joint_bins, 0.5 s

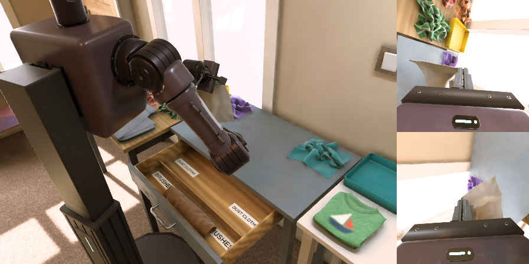R joints 7 35 -46 134 55 -71 -88, 493 -154 1092, 81 -1 -59, -59 2 -81, 2. L joints 37 41 -63 130 -12 -85 -9, 494 65 1106, 82 -1 -58, 58 -1 82, 2. Torso joints 847. Base. Camera -401 -667 1613, 65 47 -59, 52 -85 -10

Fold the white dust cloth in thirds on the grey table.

120 126 136 131 120 136 126 8 141 131 117 130 128 125 140 8 128 128 128 128
